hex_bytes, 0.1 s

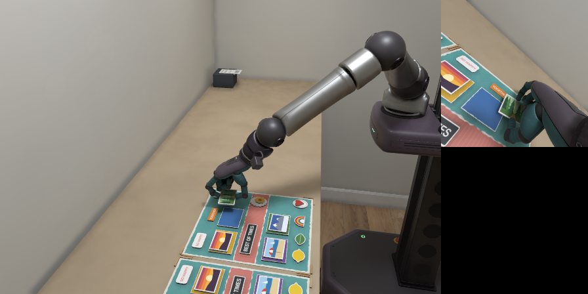R 9 629 932, 0 100 0, -99 0 17, 26, tips 16 19 107, 17 75 108, 6 45 64, -10 43 57, -22 41 51. Base. Camera 1439, -1 45 90, 100 2 0

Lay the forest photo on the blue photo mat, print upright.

8737D882E7FD803824E4D800800800800800800800800800800800800800800800800800800
